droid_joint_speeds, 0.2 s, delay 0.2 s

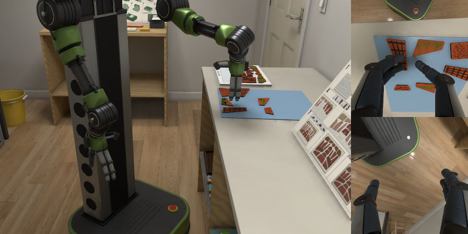R joints 2 -26 58 8 -63 13, 58 -219 650, 12 -9 -99, 94 -32 14, 126, tips 0 -75 146, 12 74 147, -12 74 147. L joints -17 -4 89 -32 -110 -54, 387 188 877, 0 1 -100, -40 92 1, 23, tips 0 21 146, 12 -19 147, -12 -19 147. Torso joints 804. Base. Camera 804 -941 1347, -46 77 -43, 85 52 1

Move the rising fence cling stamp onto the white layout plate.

[0.00, 0.00, 0.00, 0.00, 0.00, 0.00, 0.00, 0.000, 0.000, 0.000, 0.000, 0.000, 0.000, 0.000, 0.000, 0.000, 0.00, 0.00, 0.00, 0.00, 0.00, 0.00, 0.82, 0.000, 0.000, 0.000, 0.000, 0.000, 0.000, 0.000, 0.000, 0.000, 0.000, 0.000, 0.000, 0.00]
